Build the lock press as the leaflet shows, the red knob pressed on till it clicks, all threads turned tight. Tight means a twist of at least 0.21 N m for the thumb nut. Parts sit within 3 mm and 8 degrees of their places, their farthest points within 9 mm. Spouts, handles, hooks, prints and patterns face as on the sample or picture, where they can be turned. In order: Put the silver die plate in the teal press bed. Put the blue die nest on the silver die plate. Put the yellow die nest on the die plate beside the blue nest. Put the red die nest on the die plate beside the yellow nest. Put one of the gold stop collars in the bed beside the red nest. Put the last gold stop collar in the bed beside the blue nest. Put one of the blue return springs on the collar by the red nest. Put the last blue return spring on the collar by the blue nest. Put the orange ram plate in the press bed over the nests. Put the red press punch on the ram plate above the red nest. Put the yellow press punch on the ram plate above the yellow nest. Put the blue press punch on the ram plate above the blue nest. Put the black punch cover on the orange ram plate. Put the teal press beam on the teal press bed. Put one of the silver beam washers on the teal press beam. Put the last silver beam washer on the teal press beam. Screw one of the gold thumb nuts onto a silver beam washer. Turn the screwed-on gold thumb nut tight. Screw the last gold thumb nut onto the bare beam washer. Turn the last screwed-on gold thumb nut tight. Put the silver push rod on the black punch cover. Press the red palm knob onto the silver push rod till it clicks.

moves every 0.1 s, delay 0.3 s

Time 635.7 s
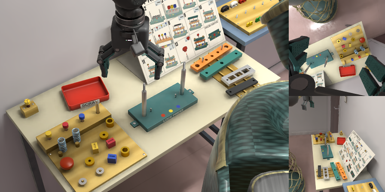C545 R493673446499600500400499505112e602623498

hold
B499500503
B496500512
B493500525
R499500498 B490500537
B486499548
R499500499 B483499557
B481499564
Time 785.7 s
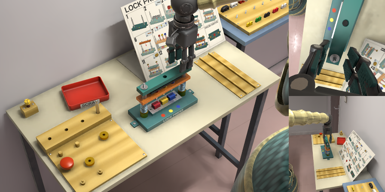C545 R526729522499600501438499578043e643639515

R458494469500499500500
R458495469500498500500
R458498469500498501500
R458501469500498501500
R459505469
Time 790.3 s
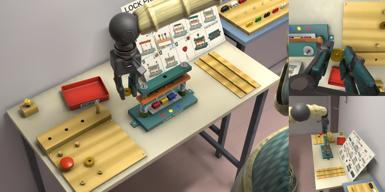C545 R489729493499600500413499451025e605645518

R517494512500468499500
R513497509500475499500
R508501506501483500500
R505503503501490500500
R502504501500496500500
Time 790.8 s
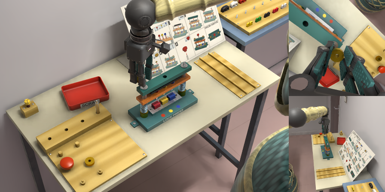C545 R499724500499600499458499409025e617648520

R500503500
hold
hold
R499504499
R499508499
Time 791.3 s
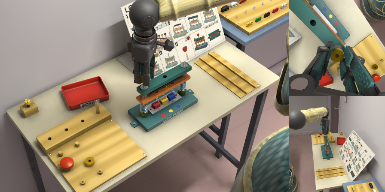C545 R500726501499600500466499406025e619650521

R499509499
R500508499
R500509500
R500507500
hold
hold
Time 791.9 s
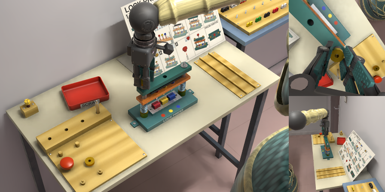C545 R500730501499600500466499406025e618652521

R499503500500514500500
R499503500500529500500
R499503500500541500500
R499503500501549500500
R499503500501552500500
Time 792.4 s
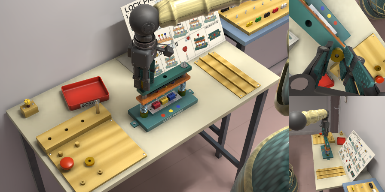C545 R500731501499600500447499415025e618650521

R499503500500552500500
R499502500500553500500
R500502500500553500500e496491496
R500502500500552500500
R500502500500553500500
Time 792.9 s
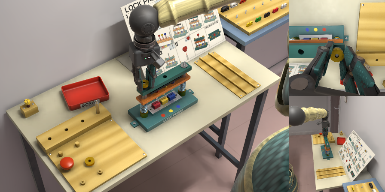C545 R500731501499600501401499484025e616643518

R499502500501553500500
R499502500501553500500
R500502500500553500500
R500502500500553500500
R500502500501552500500
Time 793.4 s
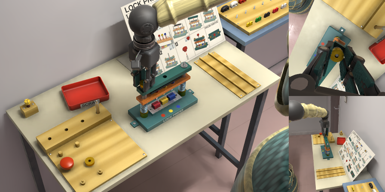C545 R500731501500600501432499573025e614636515

R500502500501552500500
R500502500500553500500
R500502500500553500500
R500502500501552499500
R500502500501552499500
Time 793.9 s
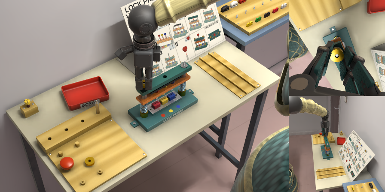C545 R500731501500600500524500597025e611627510

R500502500501553500500
R500501500501552500500
R500501500500552499500
R500501500500552499500
R500501500501552500500
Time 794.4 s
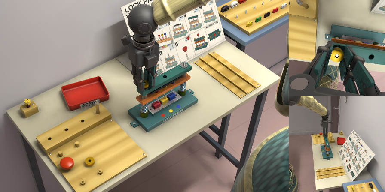C545 R500731501500600499594500534025e606616502

R500501500501551499500e480474474
R500501500501544499500
R499501500501535499500
R500501500500520500500
R500501500500507500504
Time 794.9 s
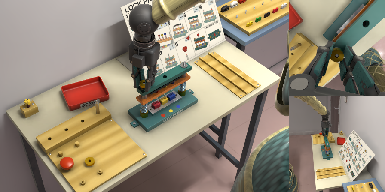C545 R500731501499600499577500436025e598604491

hold
hold
hold
hold
R499501500500499500512
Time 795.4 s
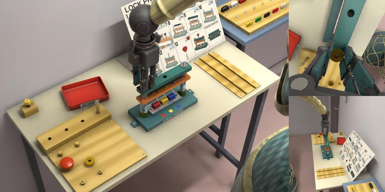C545 R500731501499600499564500423025e596601488

hold
hold
R500499500
R500499500500492500500
R500500500500479500500
R500501500500466500500
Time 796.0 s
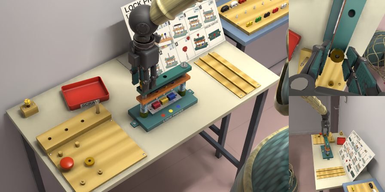C545 R500732501499600499564500424037e596601488

R500500500500455500500
R500500500500450500500
R500500500500449500500
R500500499500449500500
R500500499500448500500
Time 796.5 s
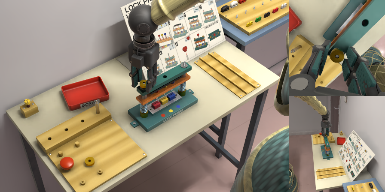C545 R500731501500600499596500472037e602610498

R500501500500448499500
R500501500500448499500
R500500500499449500500
R500500499499449500500
R500500500499449500500
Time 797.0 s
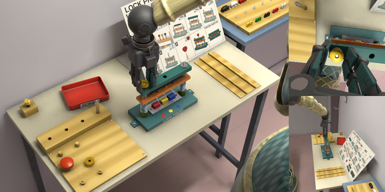C545 R500731501501600500577499564037e608622507

R499500499500448500500
R500500499500448500500
R500500500499448500500
R500500500499449500500
R500501500500449500500
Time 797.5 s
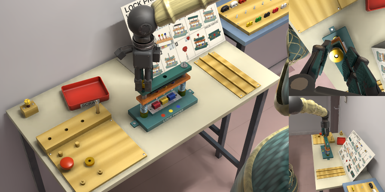C545 R500731501500600501489499599037e613633513

R500500499500448500500
R499500499500448500500
R500500500500448500500
R500500500499449499500
R500500499499448499500
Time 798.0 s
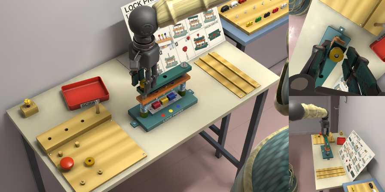C545 R500731501499600501407499537037e615641517

R499500499500448500500
R499500499500448500500
R500500500500449500500
R500500500499453500500
R500500500499459500500
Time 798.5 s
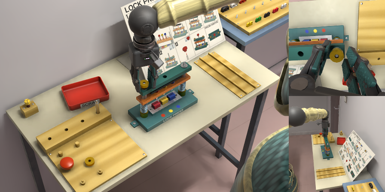C545 R500731501499600501418500443037e617648520

R500500500500473500500
R500500499500488500500
R499499499500497500500
hold
R500500500500500500482
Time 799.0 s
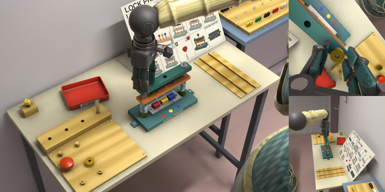C545 R500731501499600500465499406037e618652521

hold
hold
hold
R500500500501508500500
R500500500501522500500
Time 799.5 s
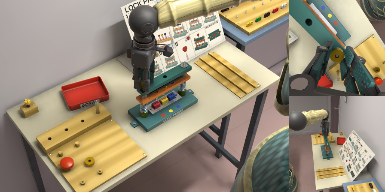C545 R500731501499600500466499406027e618652521

R500500500500534500490e498495498
R500500500500544500500
R500500500501550500500
R500500500501552500500
R500500500501552500500
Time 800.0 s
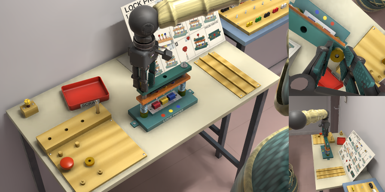C545 R500731501499600500433499425027e617649520

R500500500501552500500
R500500500501552500500e497488495
R499500500501552500500
R499499500501552500500
R499499500501552500500
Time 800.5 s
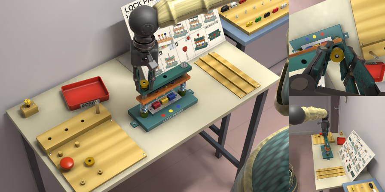C545 R500731501499600500401499514026e616642518

R499499500501552499500
R499499500501551499500
R499499500501552500500
R499499500501552500500
R499499500501551499500
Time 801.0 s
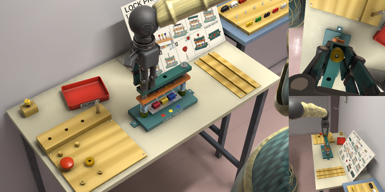C545 R500732501500600500457500590026e613634514

R499499500501551500500
R499499500501552500500
R499499501501552499500
R499499501501552499500
R499499501501552499500
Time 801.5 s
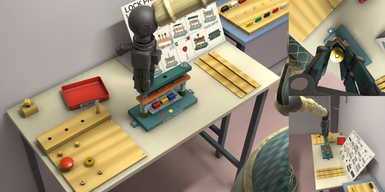C545 R500732501500600499551500586026e610624508

R499499501501551499500
R499499501501552499500
R500498501501551499500
R500498501501552499500
R500498501501548499500
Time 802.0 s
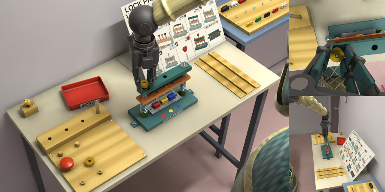C545 R500732500500600498600501505026e604613500

R500498501501541499500
R500498501501527499500
R500498501500512499500
R500498501500503499500
hold
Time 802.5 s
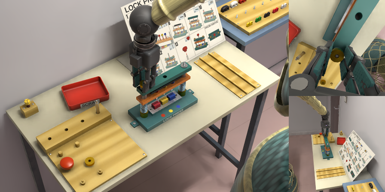C545 R500732501499600499567500425026e597603490

hold
R500498501500499499510
hold
hold
hold
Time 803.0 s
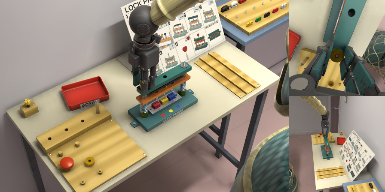C545 R500732501499600499564500423034e596602489

R500500499500492500500
R500500499500479500500
R500501500500466500500
R500501500500455500500
R500500500500450500500
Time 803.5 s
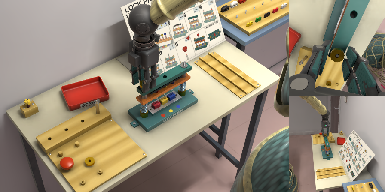C545 R500731501500600499575500434037e598604491

R500500499499448500500
R500500499499448499500
R500500500500448500500
R499500500500449500500
R500500499500448500500
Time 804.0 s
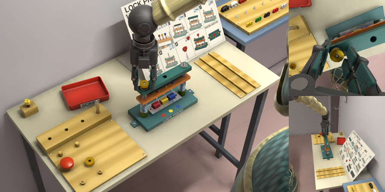C545 R500731501501600500596499530037e606616503

R500500500499448500500
R500501499499448500500
R500501499500448500500
R499500499500448500500
R499500500499449500500
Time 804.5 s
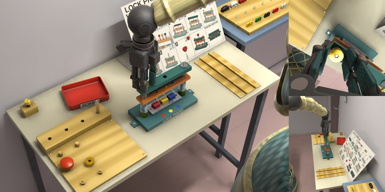C545 R500732501501600500537500593037e611628511

R500500500499448500500
R500500500500448500500
R500500499500449500500
R499500499500449500500
R500500500500448500500
